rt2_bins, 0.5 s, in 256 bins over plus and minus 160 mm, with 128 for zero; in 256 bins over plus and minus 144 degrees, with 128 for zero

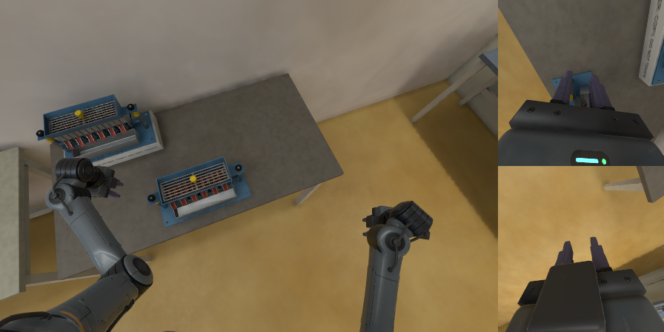R 360 -370 232, 0 0 -100, 100 0 0, 36. L 352 526 200, 0 -1 -100, 99 10 0, 33. Base. Camera 215 9 1005, 36 6 -93, 16 -99 0

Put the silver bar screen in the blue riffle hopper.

0 128 128 128 128 128 128 158 113 177 115 128 128 123 165 128 128 128
